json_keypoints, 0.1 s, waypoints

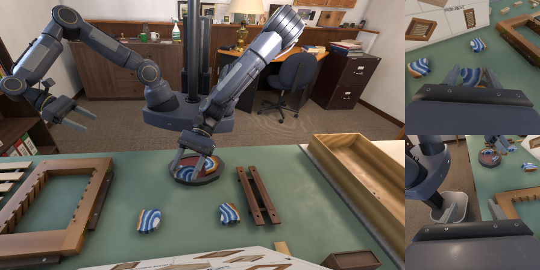R 396 -318 919, -13 82 -55, 99 16 1, 72. L 529 68 872, 76 -28 -58, -34 -94 1, 61. Base. Camera 930 161 1308, -81 -8 -59, -13 99 4
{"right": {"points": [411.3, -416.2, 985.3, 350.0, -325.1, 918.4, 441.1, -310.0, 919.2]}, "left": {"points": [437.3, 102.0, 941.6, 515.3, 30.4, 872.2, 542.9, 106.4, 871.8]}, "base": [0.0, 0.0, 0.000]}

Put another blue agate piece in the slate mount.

{"right": {"points": [411.6, -415.9, 985.2, 350.3, -324.8, 918.4, 441.4, -309.7, 919.2]}, "left": {"points": [378.2, 54.7, 940.7, 474.3, 15.8, 870.7, 476.9, 86.8, 870.7]}, "base": [0.5, 0.4, 0.000]}
